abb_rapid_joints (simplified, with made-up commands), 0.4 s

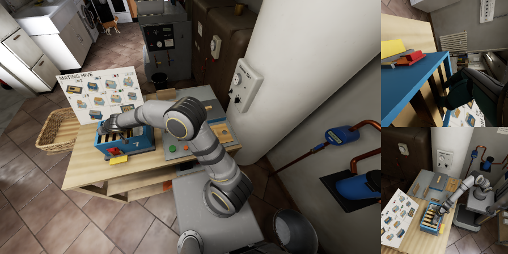R joints -30 38 23 89 -46 7 -15, 465 444 137, 57 2 -82, 1 100 3, 9, tips 14 25 104, 13 54 105, 6 38 52. Torso joints 532. Base. Camera 10 142 694, 56 -14 -82, -24 -97 0
MoveAbsJ [-29.9,37.7,23.1,89.4,-46.3,7.0,-15.3], v10, fine, tool0;
g_MoveTo 8.7;
Set_thumb [13.8,24.6,104.2];
Set_index [13.4,53.7,105.3];
Set_middle [5.7,38.1,52.3];
Set_torso [532.4];
Set_base [0.0,0.0,0.0];

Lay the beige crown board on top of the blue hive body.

MoveAbsJ [-28.5,37.4,24.9,89.1,-46.0,8.1,-16.3], v20, fine, tool0;
g_MoveTo 10.2;
Set_thumb [13.8,23.9,104.1];
Set_index [13.4,55.6,105.2];
Set_middle [5.6,37.6,52.7];
